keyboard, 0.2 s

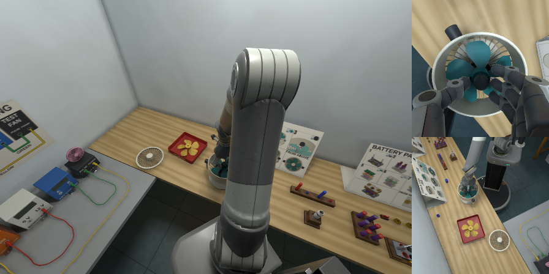R 101 734 513, 5 100 3, 82 -6 57, 38, tips 0 -31 176, 30 29 178, 0 30 178, -30 29 178. Base. Head -27 46. Camera 890, 0 72 70, 100 0 0

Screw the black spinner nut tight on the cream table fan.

> s1 q23
